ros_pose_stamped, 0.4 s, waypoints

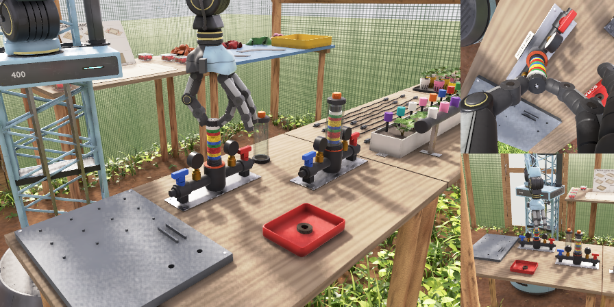R 588 355 176, 0 0 -100, 66 75 0, 21, tips 0 -24 175, 30 96 175, 0 20 177, -30 97 175. Camera 1447 -19 459, -83 41 -37, 45 89 -2
pose: {position: {x: 0.5883, y: 0.3549, z: 0.1764}, orientation: {x: -0.354, y: -0.935, z: 0.001, w: 0.000}}
gripper: {position: 0.0212}
thumb: {thumb_x: 0.0000, thumb_y: -0.0241, thumb_z: 0.1751}
index: {index_x: 0.0303, index_y: 0.0955, index_z: 0.1753}
middle: {middle_x: 0.0000, middle_y: 0.0203, middle_z: 0.1772}
ring: {ring_x: -0.0303, ring_y: 0.0974, ring_z: 0.1748}

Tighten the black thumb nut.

pose: {position: {x: 0.5879, y: 0.3558, z: 0.1772}, orientation: {x: -0.689, y: -0.725, z: 0.002, w: 0.000}}
gripper: {position: 0.0062}
thumb: {thumb_x: 0.0000, thumb_y: -0.0043, thumb_z: 0.1671}
index: {index_x: 0.0303, index_y: 0.0945, index_z: 0.1758}
middle: {middle_x: 0.0000, middle_y: -0.0089, middle_z: 0.1643}
ring: {ring_x: -0.0303, ring_y: 0.0941, ring_z: 0.1764}
